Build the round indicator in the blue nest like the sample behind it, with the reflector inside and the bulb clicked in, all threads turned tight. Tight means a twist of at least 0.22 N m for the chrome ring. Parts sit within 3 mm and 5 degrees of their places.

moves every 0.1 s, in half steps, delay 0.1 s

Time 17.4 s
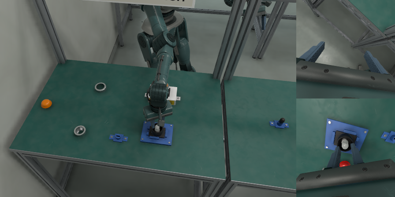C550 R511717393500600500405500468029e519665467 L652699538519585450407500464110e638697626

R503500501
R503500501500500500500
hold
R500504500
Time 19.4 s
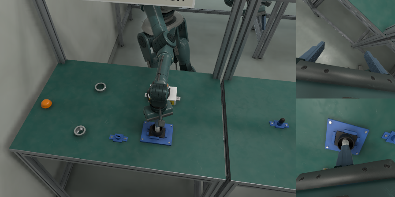C550 R511717393500600500405500468000e519665467 L652699538519585450407500464110e638697626

R448480503489512500540
R417500505484520501540
R401510507482524502540e496538514
R396512506481524500540e489532510
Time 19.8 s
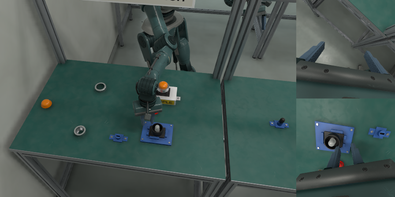C550 R495715394499599488402497481038e520671470 L651699538519585450407500464110e638697626

R396512506479526501534
R394510507479526501500
R394510507479526501500
R392510506479526501500
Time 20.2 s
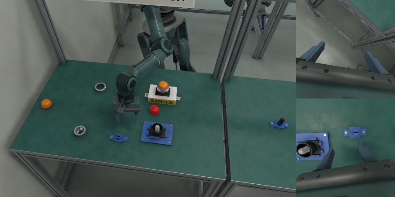C550 R475717395496597476400495499069e517676471 L652699538519585450407500464110e638698626

R394510507480524503500
R394508507480524503500
R394508507479526501500
R394508507479526501500
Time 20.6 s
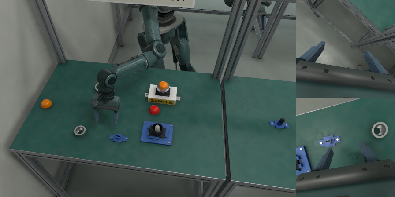C550 R451719397489592462402496519072e509680471 L652699538519585450407500464110e638697626

R397510508481524500500
R405508508481522500500
R426506507485518501500
R451504504490514501500
